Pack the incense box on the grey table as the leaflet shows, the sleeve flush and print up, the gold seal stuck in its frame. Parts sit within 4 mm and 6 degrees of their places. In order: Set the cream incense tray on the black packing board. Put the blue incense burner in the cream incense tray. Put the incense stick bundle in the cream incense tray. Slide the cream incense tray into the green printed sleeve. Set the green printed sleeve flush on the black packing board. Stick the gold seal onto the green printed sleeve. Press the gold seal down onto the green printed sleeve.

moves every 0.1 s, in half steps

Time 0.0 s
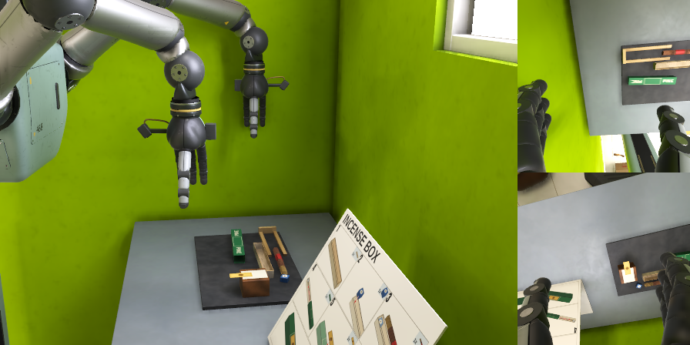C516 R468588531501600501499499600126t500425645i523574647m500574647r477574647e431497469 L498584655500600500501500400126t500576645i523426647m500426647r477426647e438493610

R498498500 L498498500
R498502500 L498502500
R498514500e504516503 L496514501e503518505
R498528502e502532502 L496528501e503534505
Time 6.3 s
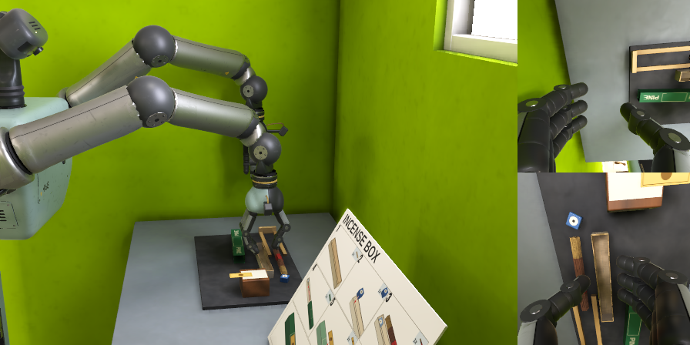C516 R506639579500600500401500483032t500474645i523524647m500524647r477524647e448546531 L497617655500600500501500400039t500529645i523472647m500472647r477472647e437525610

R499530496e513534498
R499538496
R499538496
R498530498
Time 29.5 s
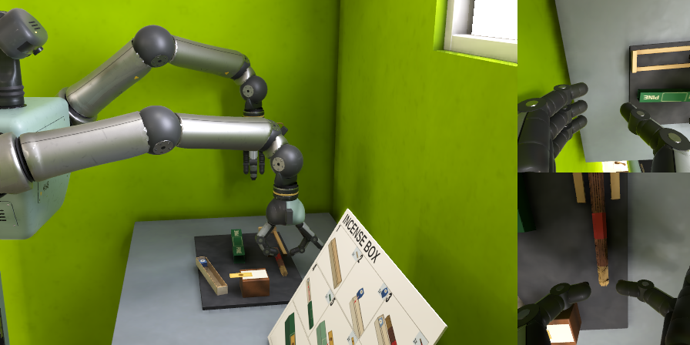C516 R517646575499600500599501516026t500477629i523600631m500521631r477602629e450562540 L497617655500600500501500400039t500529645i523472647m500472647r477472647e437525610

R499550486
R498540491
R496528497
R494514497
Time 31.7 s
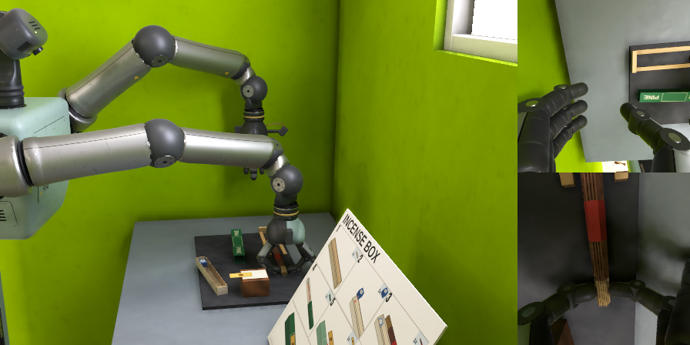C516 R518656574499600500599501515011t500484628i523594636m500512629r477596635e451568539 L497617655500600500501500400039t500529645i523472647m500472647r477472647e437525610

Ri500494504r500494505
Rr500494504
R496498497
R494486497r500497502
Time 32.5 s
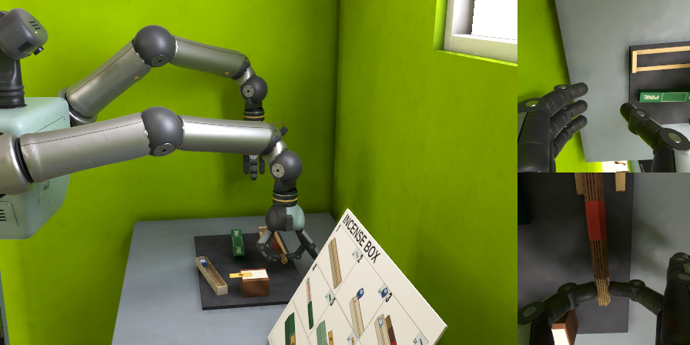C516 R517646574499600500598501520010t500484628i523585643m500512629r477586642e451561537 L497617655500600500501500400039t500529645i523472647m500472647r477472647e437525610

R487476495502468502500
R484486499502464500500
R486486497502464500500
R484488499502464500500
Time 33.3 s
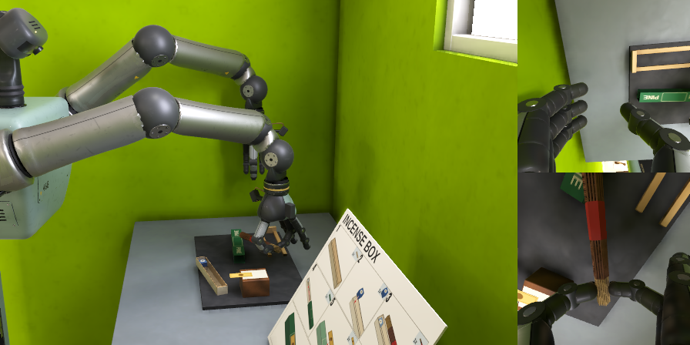C516 R512641574499600500572500569010t500484628i523585643m500512629r477585642e450551531 L497617655500600500501500400039t500529645i523472647m500472647r477472647e437525610

R480490498502464500500
R480488498502464500500
R480488498502464500500
R480490500502464500500
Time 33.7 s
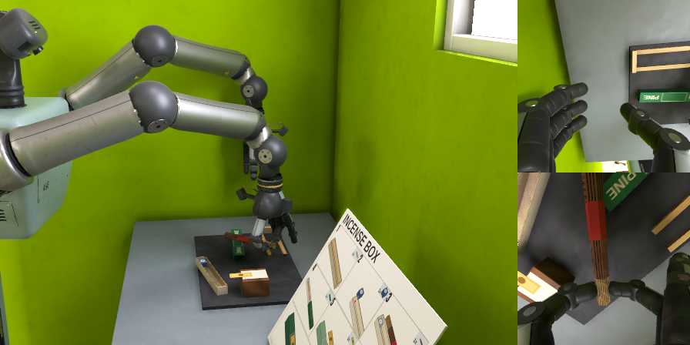C516 R508639574499600501550499586010t500484628i523585643m500512629r477583643e450547527 L497617655500600500501500400039t500529645i523472647m500472647r477472647e437525610

R480490498502464500500
R480490498500462500500
R480490498500462500500
R480492500502464500500
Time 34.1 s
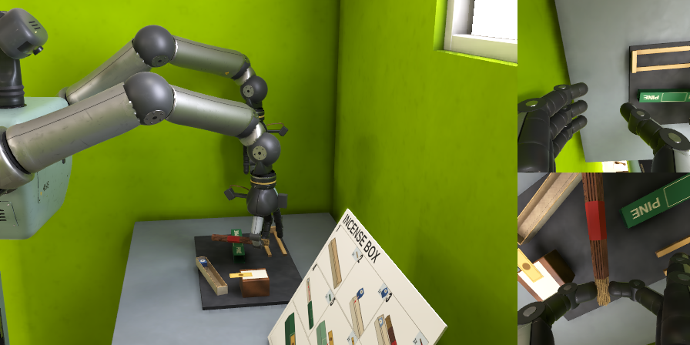C516 R504637575499600501524499597010t500484628i523585643m500512629r477583643e449543525 L497617655500600500501500400039t500529645i523472647m500472647r477472647e437525610

R480490500502464500500
R478490500502464500500
R478492500502464500500
R478492500502464498500
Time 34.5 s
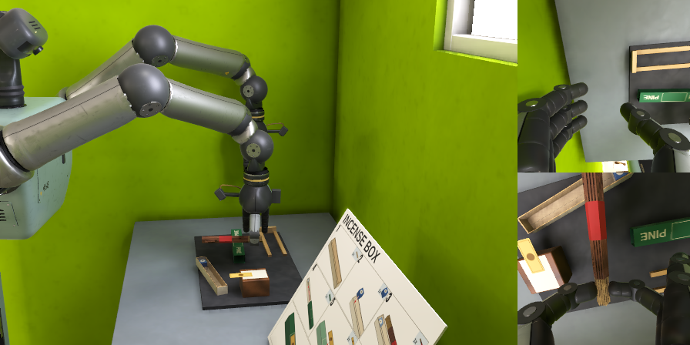C516 R500636575498600502496498600010t500484628i523585643m500512629r477583643e447539523 L497617655500600500501500400039t500529645i523472647m500472647r477472647e437525610

R478492500502464498500e491480496
R480492498502464500500
R478492500502464500500
R478492500502464498500
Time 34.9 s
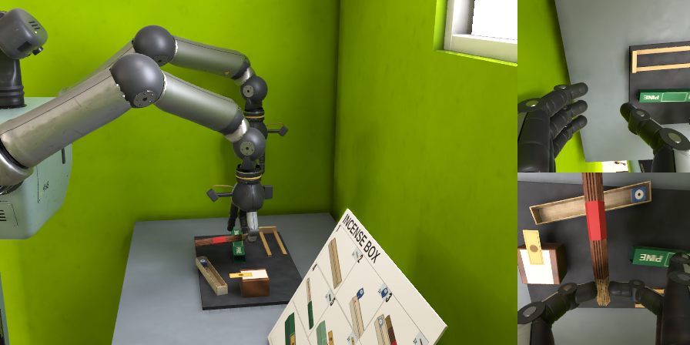C516 R495634575498600503469497595010t500484628i523585643m500512629r477583643e445534521 L497617655500600500501500400039t500529645i523472647m500472647r477472647e437525610

R478492500502464498500
R480492498502462500500
R480494500502464500500
R478496500502464498500e497494493
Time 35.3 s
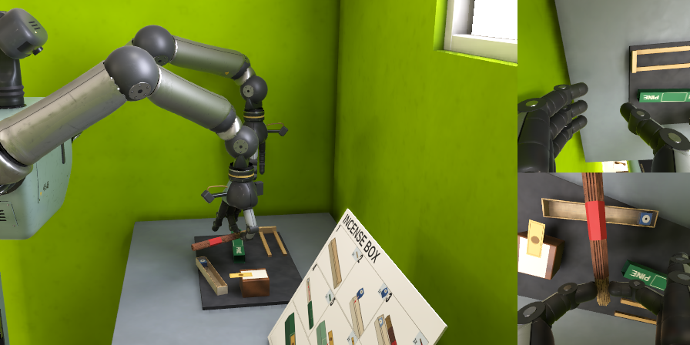C516 R491633576498600504443496582010t500484628i523585643m500512629r477583643e443531520 L497617655500600500501500400039t500529645i523472647m500472647r477472647e437525610

R478494500502464498500e499496492
R478494500502464498500e497494495
R478496500502464498500
R480496500502464498500
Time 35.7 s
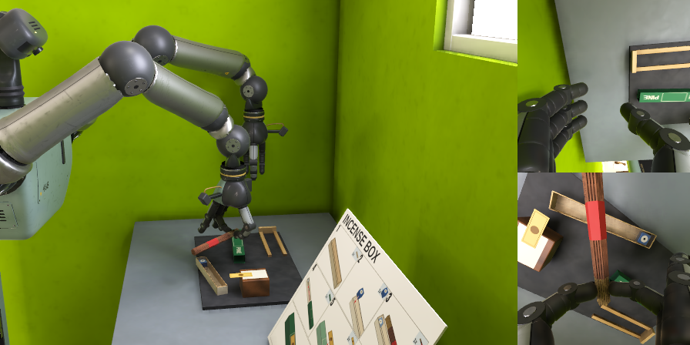C516 R487633576499600505425496566010t500484628i523585643m500512629r477583643e442528517 L497617655500600500501500400039t500529645i523472647m500472647r477472647e437525610

R480494500502462498500
R480496500500462498500
R480498500500464498500
R480498500502464500500
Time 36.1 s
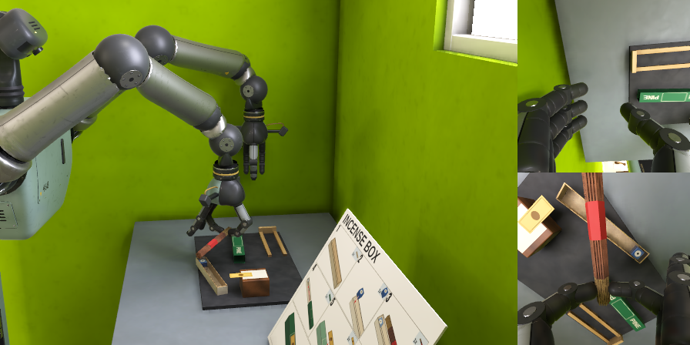C516 R482632577499600505408497539010t500484628i523585643m500512629r477583643e440525517 L497617655500600500501500400039t500529645i523472647m500472647r477472647e437525610

R480498498502464500500
R480498498502464498500e501498492
R480498500503464496500e504502489
R480500500502464498500e499500496
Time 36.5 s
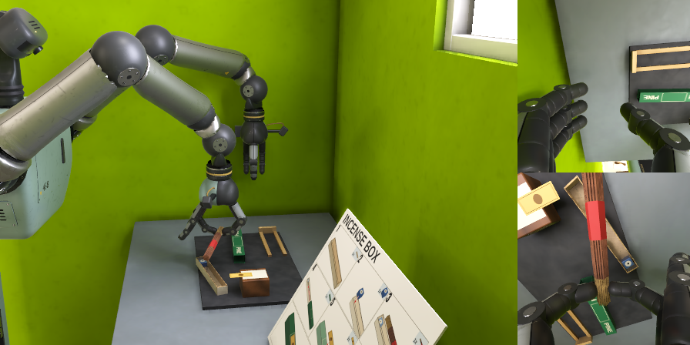C516 R478632577498600506401498512010t500484628i523585643m500512629r477583643e439524515 L497617655500600500501500400039t500529645i523472647m500472647r477472647e437525610

R482502501502464498500
R482502499502464498500
R484502499502466498500
R490502498500478498500
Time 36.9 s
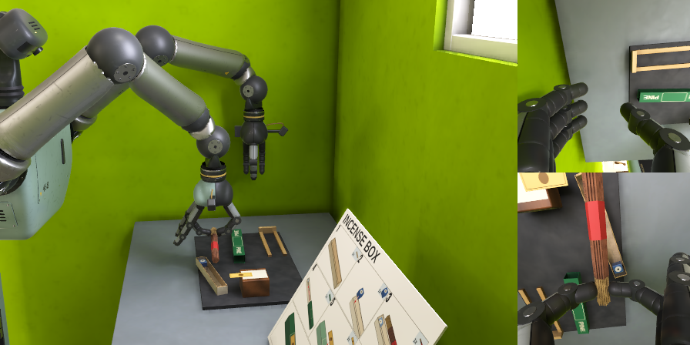C516 R475633577498600507401499486010t500484628i523585643m500512629r477583643e438522515 L497617655500600500501500400039t500529645i523472647m500472647r477472647e437525610

hold
R498498500
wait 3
R498498500
R500498500
hold
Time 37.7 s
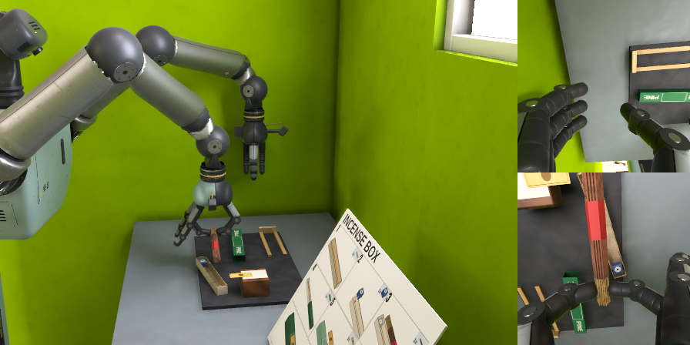C516 R475633577498600507401499485010t500484628i523585643m500512629r477583643e437522515 L497617655500600500501500400039t500529645i523472647m500472647r477472647e437525610

R498498500
hold
hold
R492502499502484500500
R488506500502468498500
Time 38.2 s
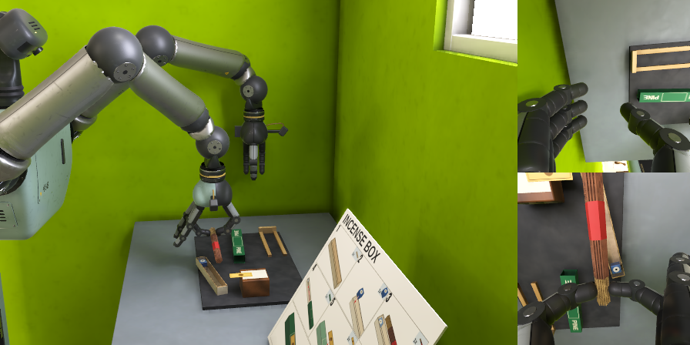C516 R475633577498600507403499477010t500484628i523585643m500512629r477583643e437522515 L497617655500600500501500400039t500529645i523472647m500472647r477472647e437525610

R486512499502466498500e511512496
R488518500502472498500e515516495
R492526499500484498500e514518501
R496528497e513518506
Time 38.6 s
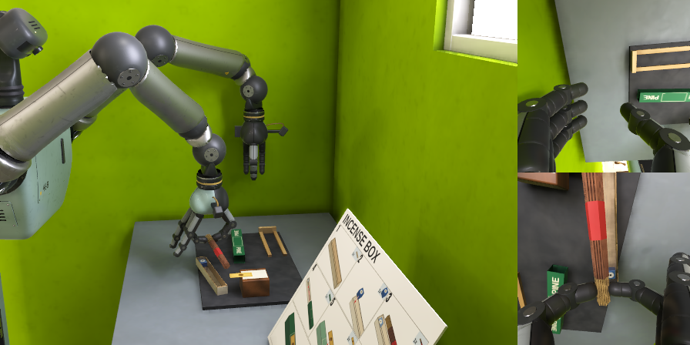C516 R473638577498600507408501461010t500484628i523585643m500512629r477583643e439524515 L497617655500600500501500400039t500529645i523472647m500472647r477472647e437525610

R496518499e509514504
R498504500e504506503
Re502502500
hold
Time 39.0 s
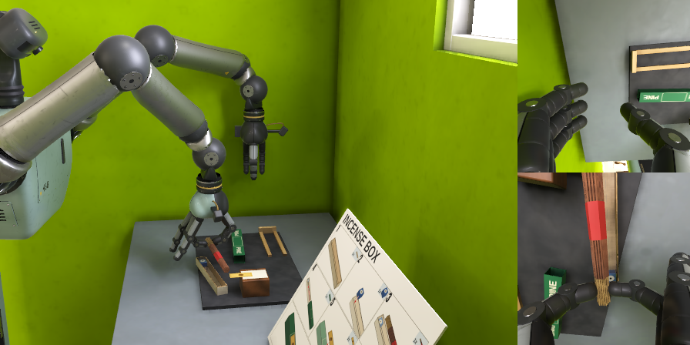C516 R473640577498600507408501461010t500484628i523585643m500512629r477583643e440526515 L497617655500600500501500400039t500529645i523472647m500472647r477472647e437525610

R496500497
R493504495502500500500
R489510494504500501500
R487512492
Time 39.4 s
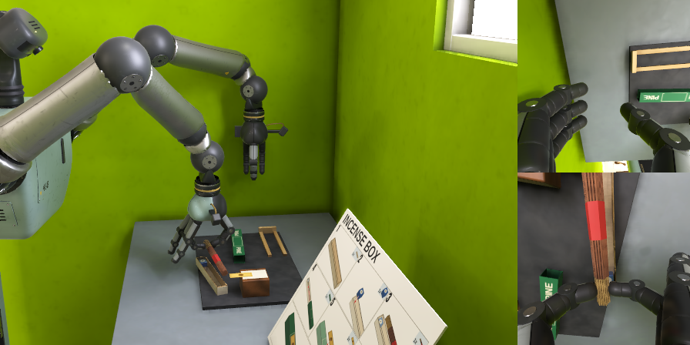C516 R471642577497600509408501461010t500484628i523585643m500512629r477583643e441526514 L497617655500600500501500400039t500529645i523472647m500472647r477472647e437525610

R487512492502500502500
R492516497
R496522499
R498524500e517528495
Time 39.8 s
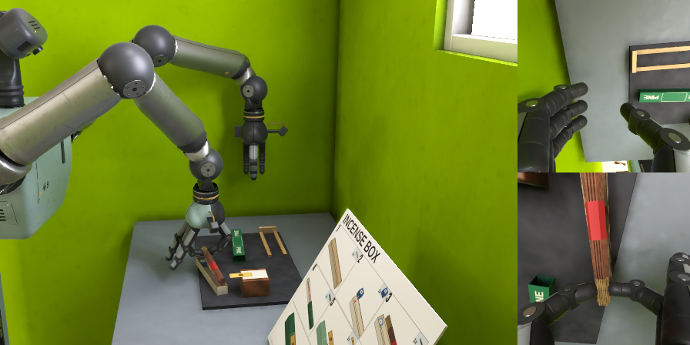C516 R470646576496599509408500461010t500484628i523585643m500512629r477583643e443529513 L497617655500600500501500400039t500529645i523472647m500472647r477472647e437525610

R498522500e518530491
R498518498
R498512498
R498506500
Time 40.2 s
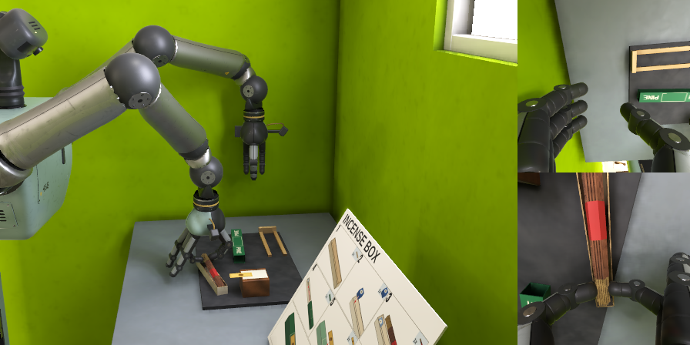C516 R470650576496599509408500461010t500484628i523585643m500512629r477583643e445533512 L497617655500600500501500400039t500529645i523472647m500472647r477472647e437525610

hold
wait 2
Rt500504499i500502499m500494498r500499500
Rt500500501i500501500m500499500r500499500
Rt500499500m500501500r500501500
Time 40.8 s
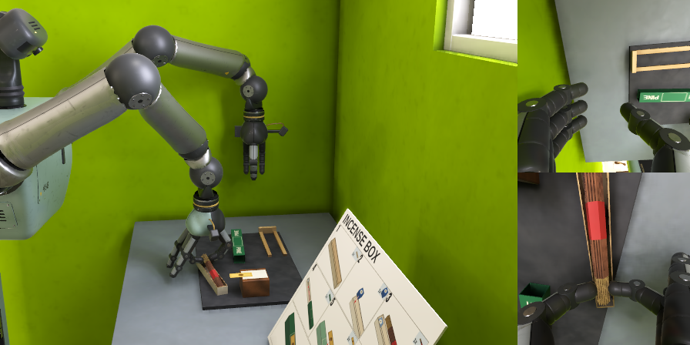C516 R470650576496599509408500461011t500484629i523585643m500512630r477581644e445533512 L497617655500600500501500400039t500529645i523472647m500472647r477472647e437525610

Rr500501500
Rt500499499i500499500m500501499
Rt500499499i500501500m500501499r500501499
Rt500495500i500503498m500505500r500504497
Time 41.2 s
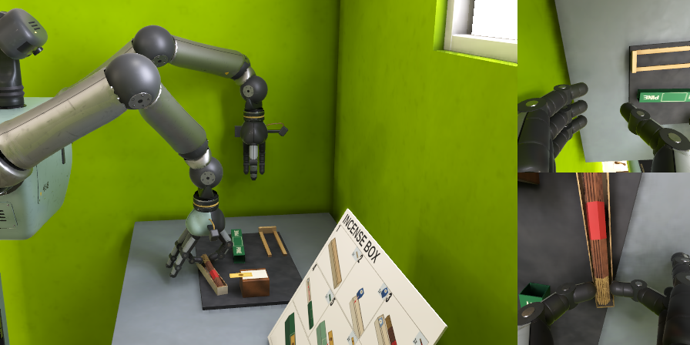C516 R470650576496599509408500461014t500482629i523584643m500514630r477583643e445533513 L497617655500600500501500400039t500529645i523472647m500472647r477472647e437525610

Rt500495500i500511493m500506501r500511493
Ri500511492r500513491
Rt500498500i500510493r500513491
Rr500510492
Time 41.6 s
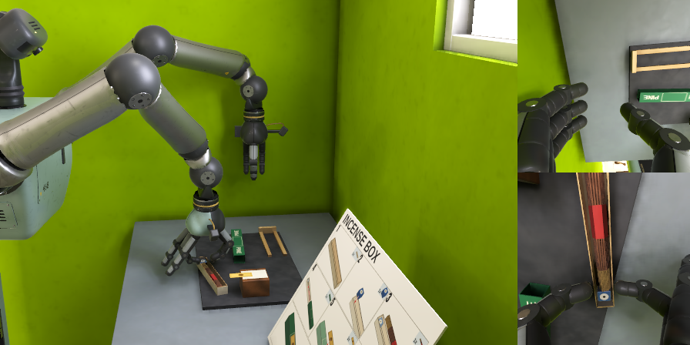C516 R470650576496599509408500461024t500478629i523594636m500520630r477595635e445533513 L497617655500600500501500400039t500529645i523472647m500472647r477472647e437525610

Ri500505496
Rr500504497
Ri500504497
Ri500504497
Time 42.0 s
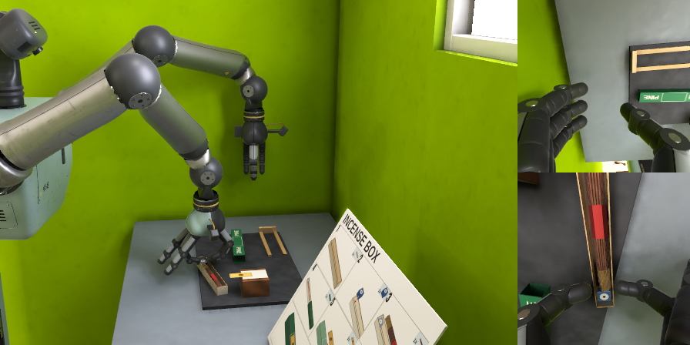C516 R470650576496599509408500461024t500478629i523598633m500520631r477602629e445533513 L497617655500600500501500400039t500529645i523472647m500472647r477472647e437525610

Ri500504496
Ri500503497
R498490498i500503497
R498474498i500503498
R498460500
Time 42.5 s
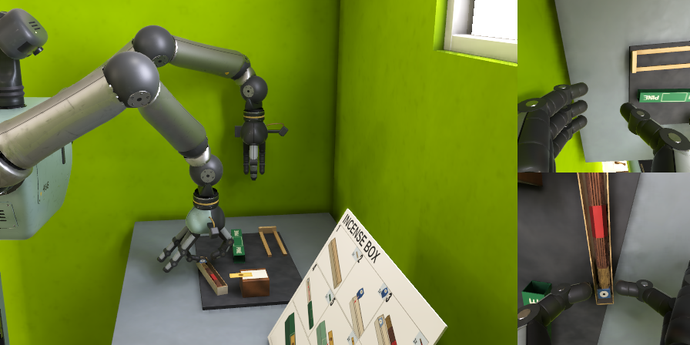C516 R470647576496599509408500461024t500478629i523600632m500520631r477602630e444532512 L497617655500600500501500400039t500529645i523472647m500472647r477472647e437525610

R498452500i500503497
R498450500
R498454500
R498466498
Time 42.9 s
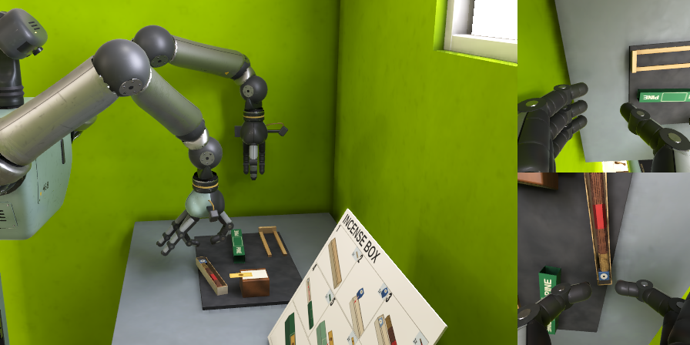C516 R470637576497599510408501461024t500478629i523602629m500520631r477602630e441527510 L497617655500600500501500400039t500529645i523472647m500472647r477472647e437525610

R498484498
hold
R498498500
hold
Rt500498503i500499502m500503503r500499501
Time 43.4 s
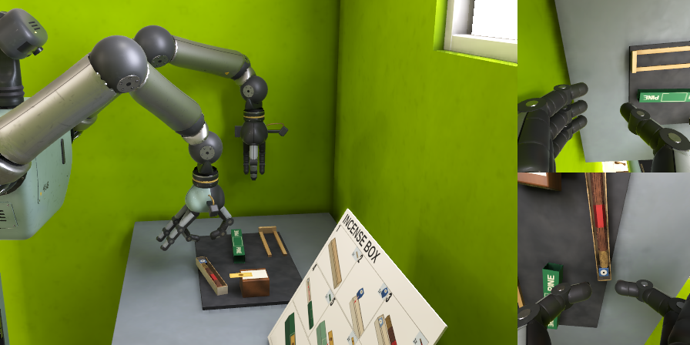C516 R470635576496599509408500461024t500478629i523603629m500520631r477602630e440526509 L497617655500600500501500400039t500529645i523472647m500472647r477472647e437525610

Rt500488512i500492507m500514511r500492506
Rt500470518i500482513m500533517r500482512
Rt500457515i500477515m500541514r500479514
Rt500458506i500483510m500536506r500479511
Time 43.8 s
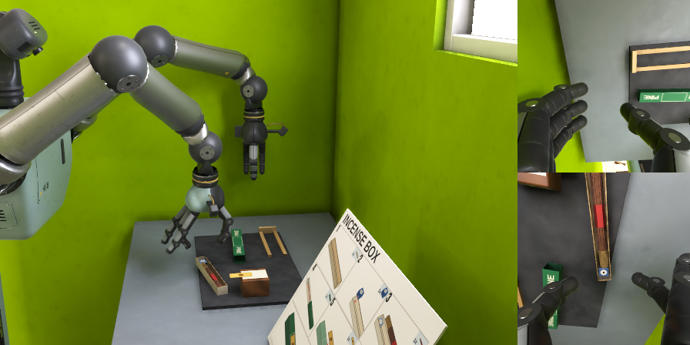C516 R470635576496599509408500461078t500453646i523585642m500549648r477588640e440526509 L497617655500600500501500400039t500529645i523472647m500472647r477472647e437525610

Rt500474500i500493503
Rt500486497i500500499m500512498
Rt500494498i500503497
Ri500504497
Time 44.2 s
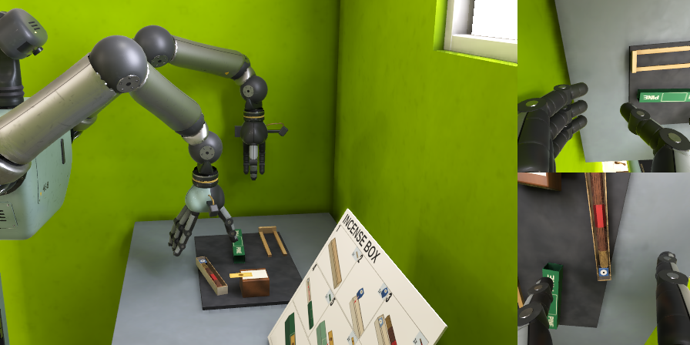C516 R470635576496599509408500461126t500427646i523573649m500572647r477574646e440526509 L497617655500600500501500400039t500529645i523472647m500472647r477472647e437525610

Ri500505496 B501496498
B502485494
B504469488
B507456482
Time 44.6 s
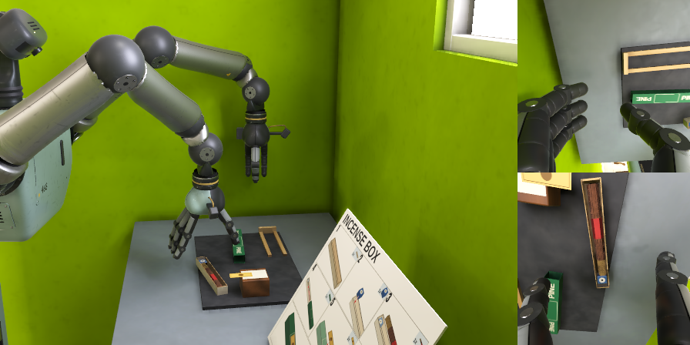C516 R471635572497600509408500462126t500424645i523573649m500573647r477574646e440526501 L499617650500600499500499400039t500529645i523472647m500472647r477472647e439525602

B508448478
B507448478
B506453481
B505465486
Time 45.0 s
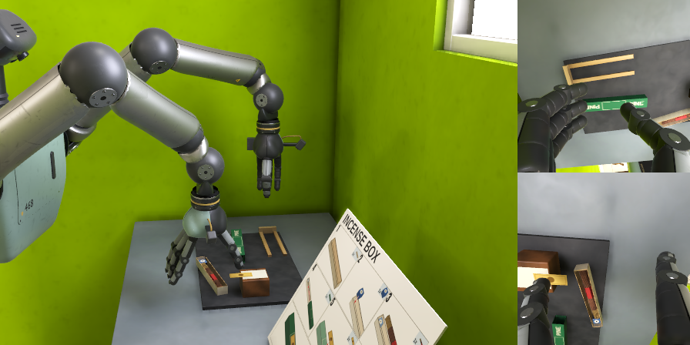C516 R474635536497599510405500469126t500424645i523573649m500573647r477574646e439526473 L508616613500600501493501400039t500529645i523472647m500472647r477472647e444525574

B503480492
hold
hold
hold
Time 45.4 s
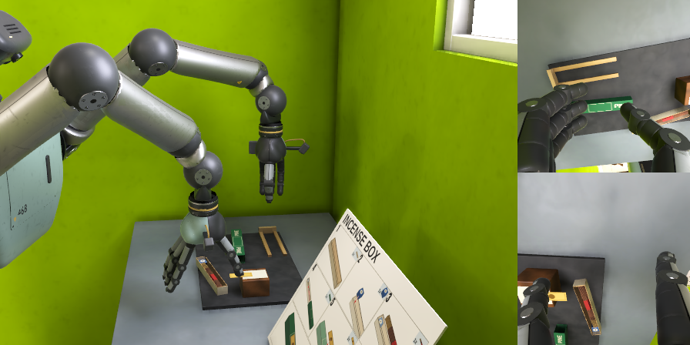C516 R474635531497599510405500470126t500424645i523573649m500573647r477574646e438526468 L509617607500600500492500400039t500529645i523472647m500472647r477472647e445525568

hold
hold
hold
hold
